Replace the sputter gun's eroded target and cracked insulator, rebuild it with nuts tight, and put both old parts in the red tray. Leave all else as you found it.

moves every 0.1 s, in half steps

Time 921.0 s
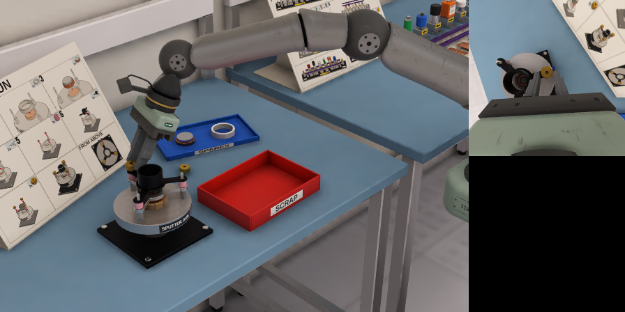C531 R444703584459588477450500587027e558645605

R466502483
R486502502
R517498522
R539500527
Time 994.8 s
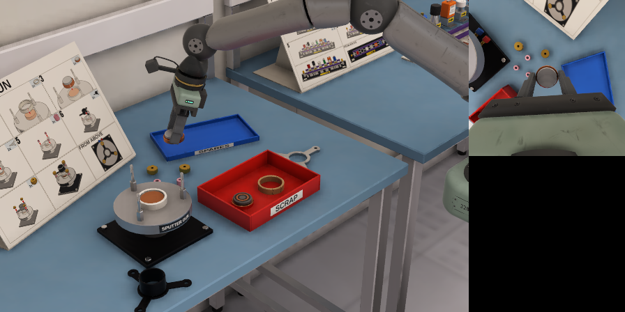C531 R460712630469595495483499599047e564634618

R490456412
R490458412498498500500
R490460410498498500500
R490462410500496500500
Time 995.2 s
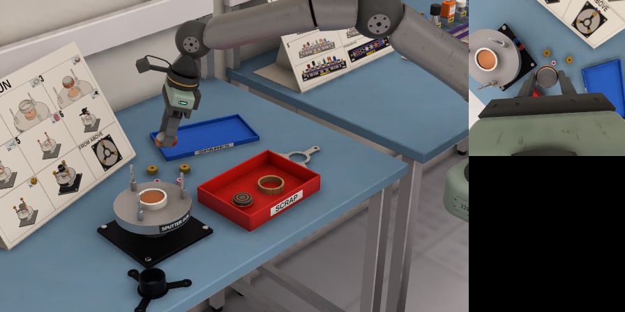C531 R458702610470595494481500598047e565633609

R488464410
R488466410500498500500
R490468408500498500500
R490474406500498500500
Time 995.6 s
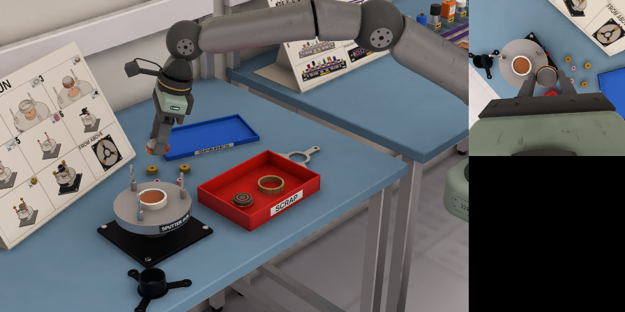C531 R455695590470595494479500598047e564636600

R490484408
R490496416500498500500
R493516440
R495538466
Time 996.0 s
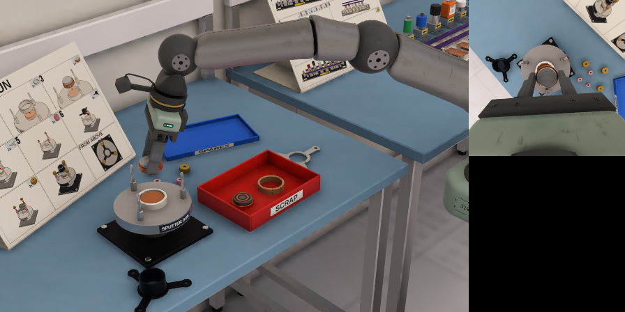C531 R453697574470595494478499598047e560643592

R498554486
R500560496
R502548500
R500528500
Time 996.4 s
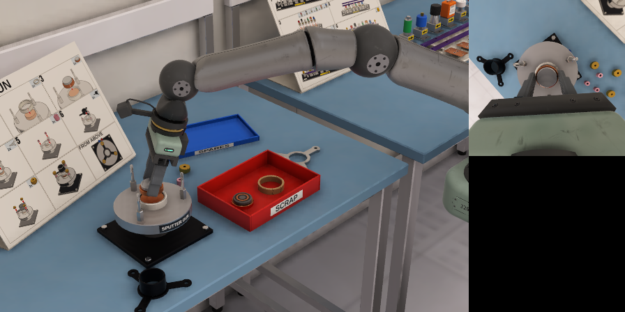C531 R453708573470595494478500598047e560645591

R500512500
hold
hold
hold
R500502500
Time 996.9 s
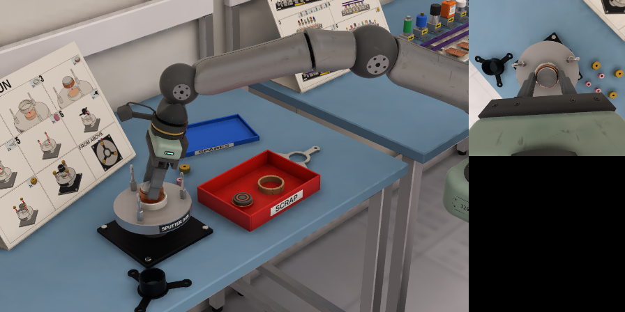C531 R453709573470595494478499598047e560645591

R500506500
R500510500
R502510500
R502508500
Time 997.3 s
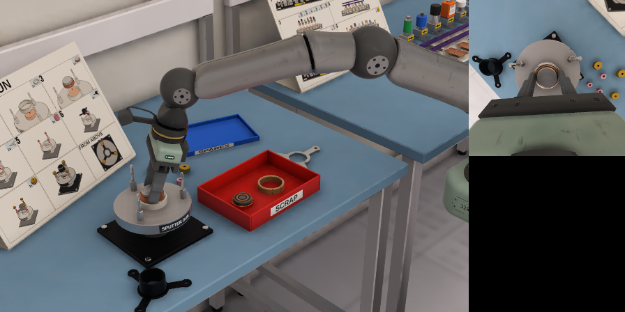C531 R453712573470595494478499598047e560645591

R500504500
R500502500
R500502500
R500502500500500500500
hold
R500504500500500500514
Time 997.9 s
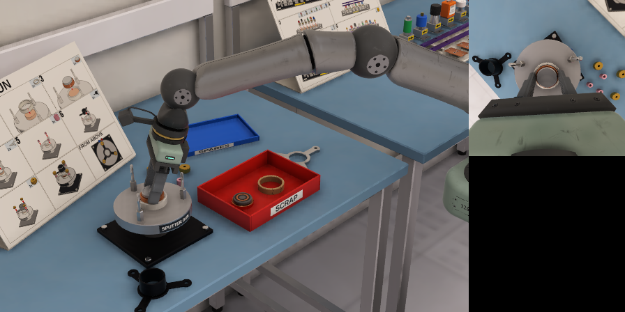C531 R453712573470595493478500598047e560645591

hold
hold
hold
R500498500
R500486500
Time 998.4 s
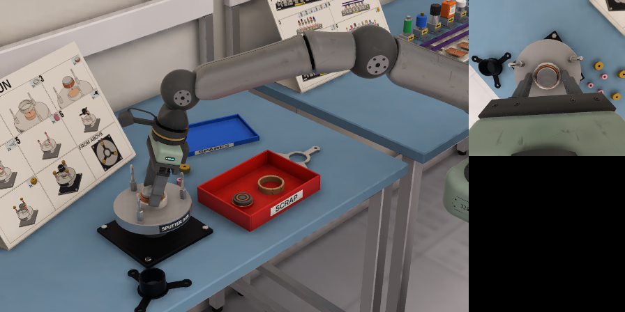C531 R453712573470595493478500598061e560645591

R500470500
R500448500
R500432502
R508436508500498500500
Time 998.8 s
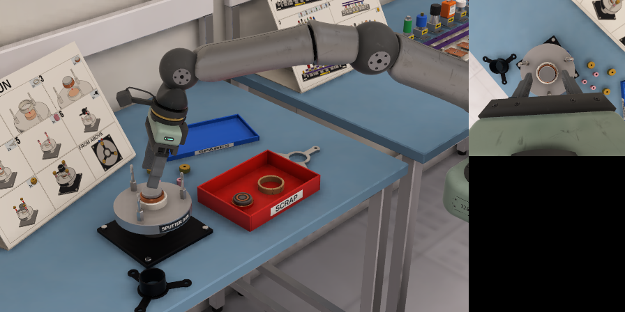C531 R454700573470595493478500597061e561643591

R518450518500496500509
R539472537500492500500
R559492555500490500500
R571508562500490498500
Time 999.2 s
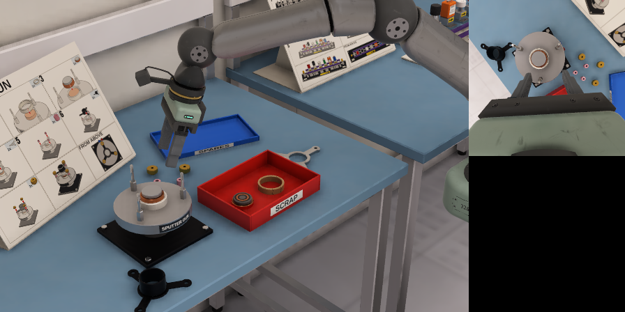C531 R464695582470595491472500596070e569630596

R573518562500490498500
R574524564500488498500
R573526562500486498500
R571530562502486498500
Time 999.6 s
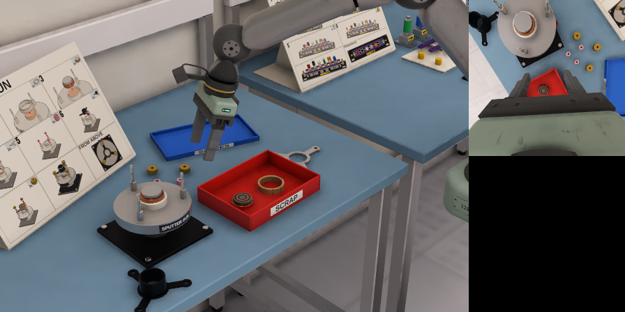C531 R480701596472595489462500593070e581616604

R569530562502486498500
R569532562500484498500
R569534562500484498500
R569534562500484498500
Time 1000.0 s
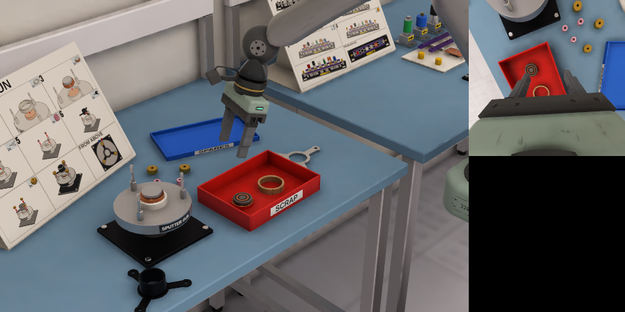C531 R494707609474595486453500588070e589609612

R569534560500484498500
R567536560502484498500
R567538560502486498500
R567538560500486498500
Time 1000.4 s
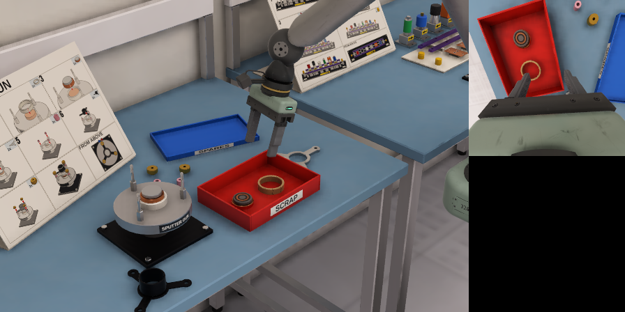C531 R509715622476596484443499582070e596606620

R569538560500488498500
R567540560500488498500
R565540558500488498500
R559538553502492500500
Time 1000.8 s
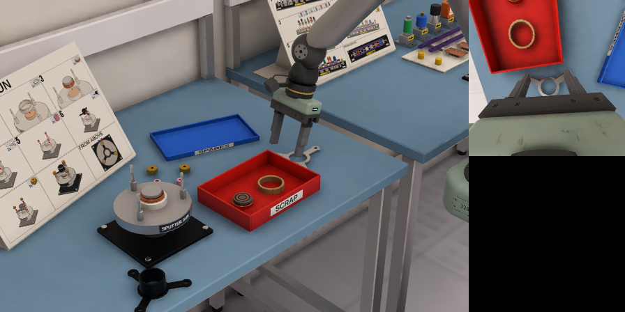C531 R526725637479596482434500576070e599605628

R549532543502494500500
R533524529500494498500
R518518518
R510508508
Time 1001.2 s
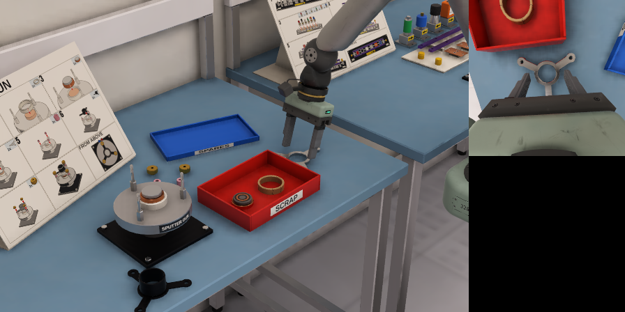C531 R532730642480596481432500573070e600606633

hold
hold
hold
R498512500
R498522500
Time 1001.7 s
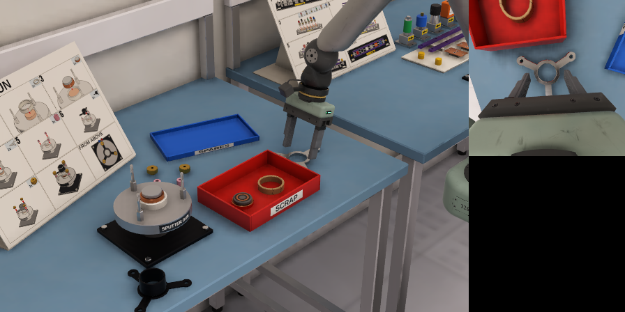C531 R532731643480596481432500573070e600606633

R500522500
R500516500
R500508500
hold
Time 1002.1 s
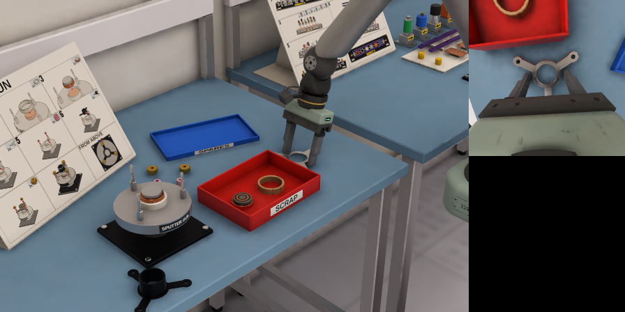C531 R532735643480596481432500573070e598608635

R500500500
R498500500500500500460
R500500500500500500460
R500500500500500500460
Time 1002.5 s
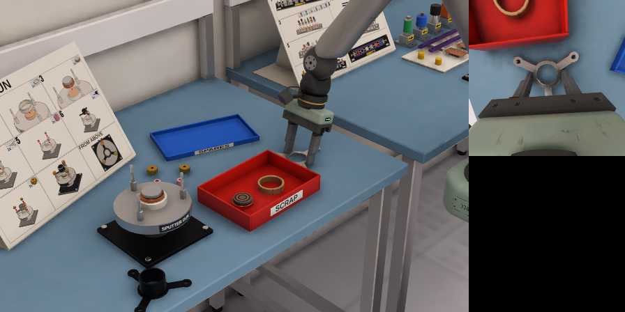C531 R532735643480596481432500573058e598608635

R500500500500500500490
R500500500500500500490
R500500500500500500490
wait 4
R500488500
R500470500
R500442500
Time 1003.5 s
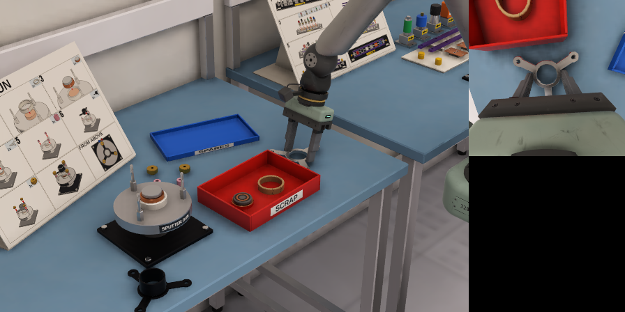C531 R532732643480596481432500573058e599607633

R498420498
R484416484500504500500
R465424469500508500500
R449436455500510500500
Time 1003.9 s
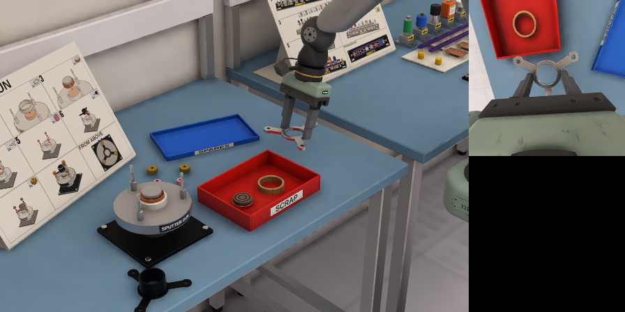C531 R528715639479596482434500576058e607602626

R439448445500512500500
R431460438500512500500
R426468436500514502500
R426474434500514502500
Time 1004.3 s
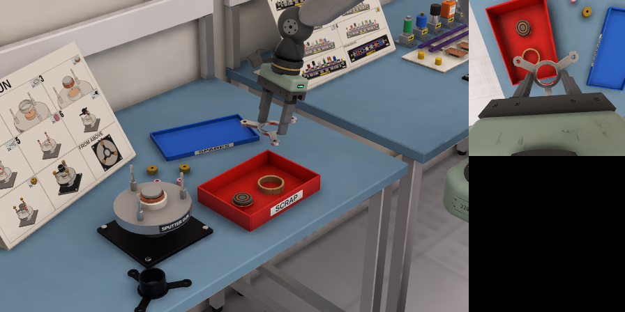C531 R513705626478596485442500582058e603603620

R426478434498514500500
R426480434498516500500
R426482434500516502500
R426484432500516502500
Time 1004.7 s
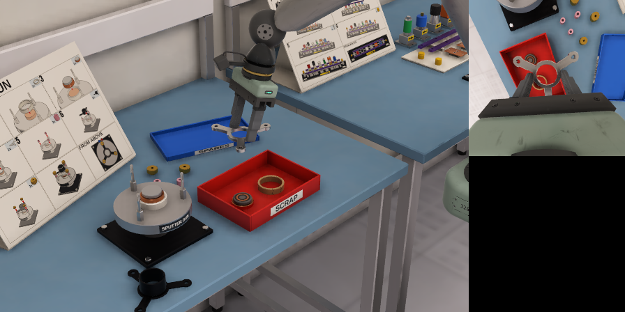C531 R497701611476596487452500588058e593607614

R426488434500516502500
R424490434500516502500
R424490432500516500500
R424492434500514500500
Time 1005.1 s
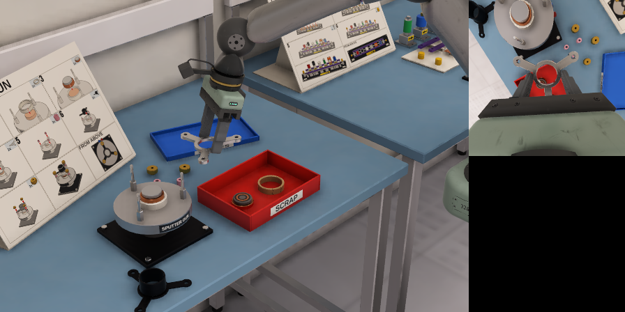C531 R482699598475596490462500593058e581616606

R426494434500514502500
R426496432500512502500
R426498434500510502500
R433500442500510502500
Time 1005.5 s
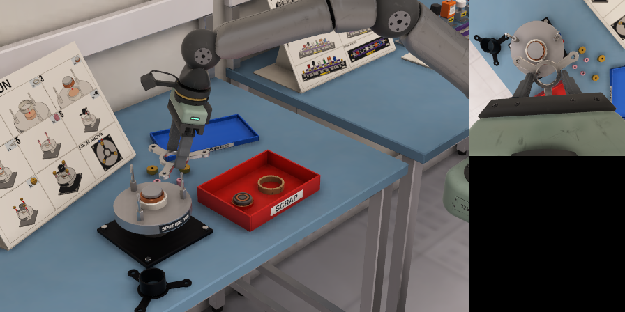C531 R464698581474596493473500596058e568630597

R443500449500508502500
R461502465498504502500
R480506482498502502500
R492502494
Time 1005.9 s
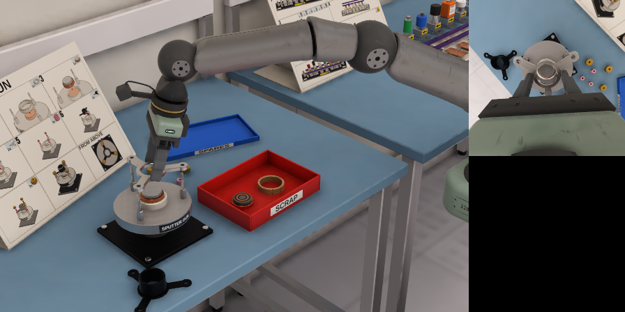C531 R455699573473596494477500597058e560644593

R498500496500500500500
R500498500
hold
hold
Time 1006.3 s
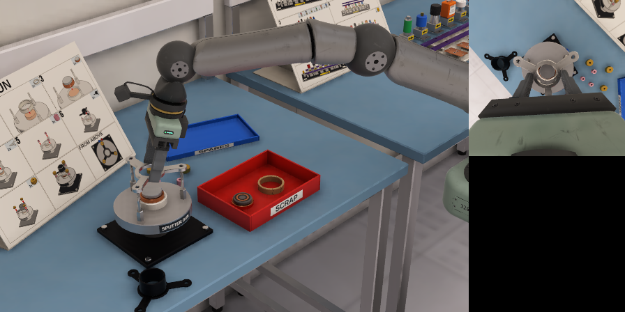C531 R454699573473596494477500597058e559645593

R500502500
R500506500
R500510500
R500510500
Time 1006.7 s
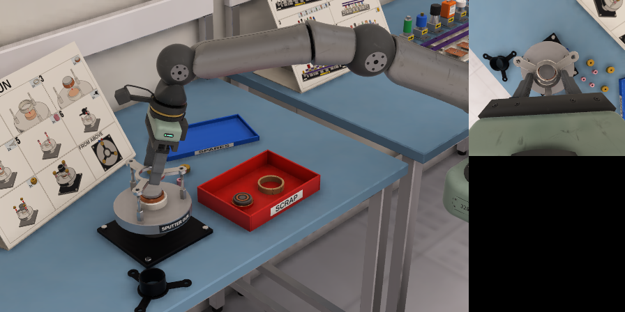C531 R454701573473596494477500597058e559645593

R500508500
R500506500
hold
hold
R500500500
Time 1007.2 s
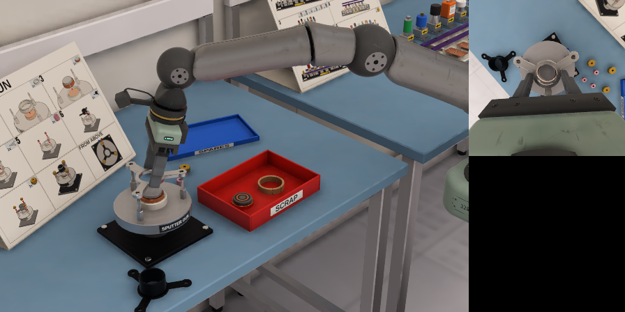C531 R454702573473596494477500597058e559645593

hold
hold
R502506500
R502514500
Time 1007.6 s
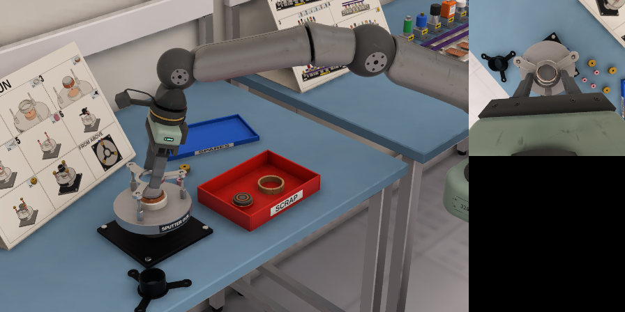C531 R454703573473596494477500597058e559645593

R500520500
R500522500
R500524500
R500522500
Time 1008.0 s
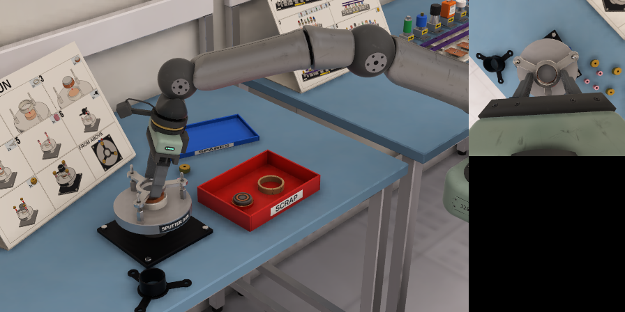C531 R454708573473596494477500597058e559646593

R500516500
R500510500
hold
hold
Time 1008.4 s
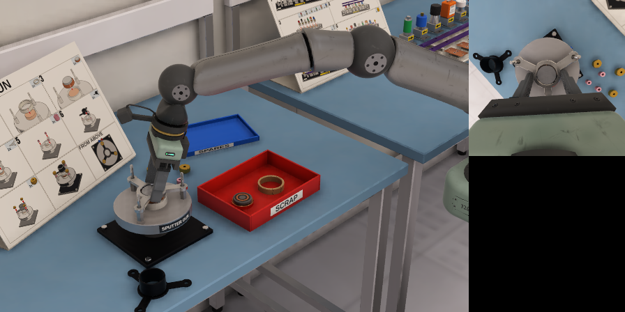C531 R454710573473596494477500597058e559646592

R500504500500500500511
hold
hold
hold
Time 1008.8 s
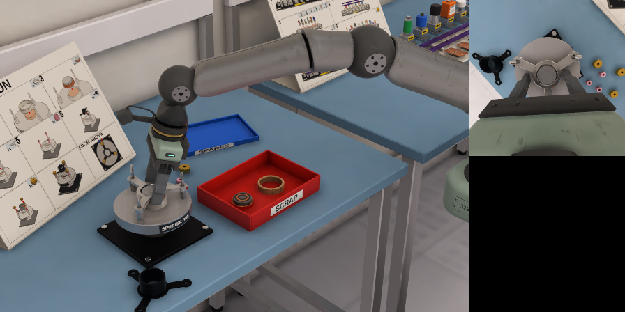C531 R454711573473596494477500597069e559646592

R500492500
R500482500
R500462500
R500440500
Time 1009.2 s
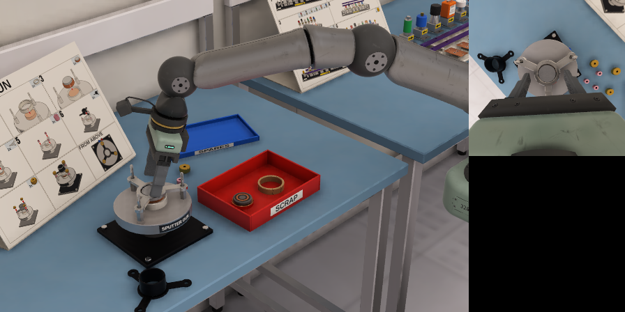C531 R454705573473596494477500597069e559645593

R502426510500498500500
R505424526500492502500
R505432546498486506460
R508444568498482506500
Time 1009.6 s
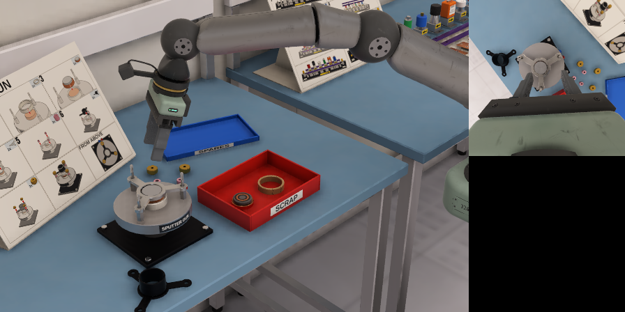C531 R455691579471595492472500596058e561640597

R510468582498480506500
R512500588496478508500
R512530582496476508500
R508558568496474508500
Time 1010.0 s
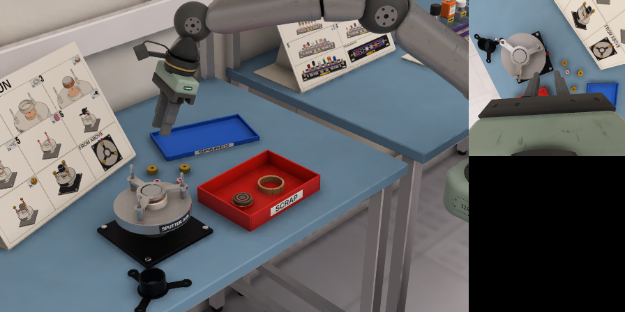C531 R458691599467593483453500588029e567630609

R505578550494474508500
R505588536494476508500
R505592526496476508500
R502594516496478506500
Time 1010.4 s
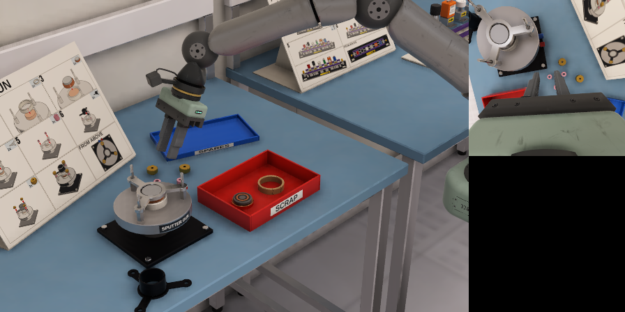C531 R459711606466590473437499578029e566632620

R502588512494482506500
R502578506496486504500
R500558502498490502500
R500538500498494502500
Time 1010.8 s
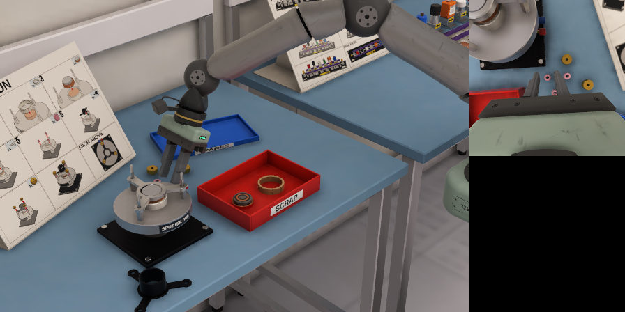C531 R459726607467589468430500571029e562639626

R500520502
hold
R500502498
hold
R500500500
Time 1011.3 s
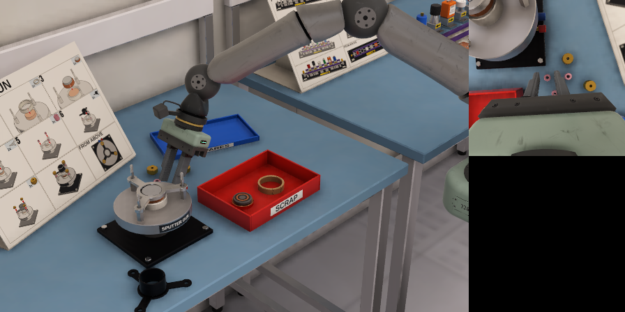C531 R459728607466588467430500571029e562640627

R500504500
R500512500500498500500
R500520500
R500522502
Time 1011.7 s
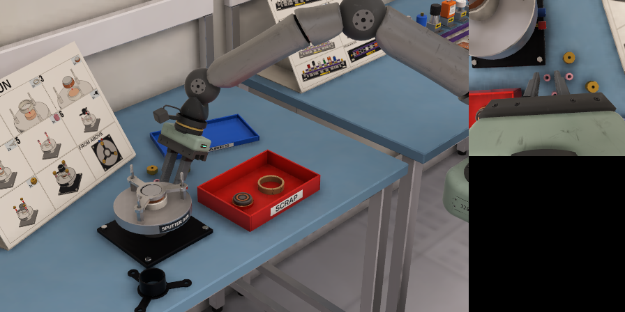C531 R459731607467588467429500570029e561641627

R500520500
R500514500
R500508500
R500504500
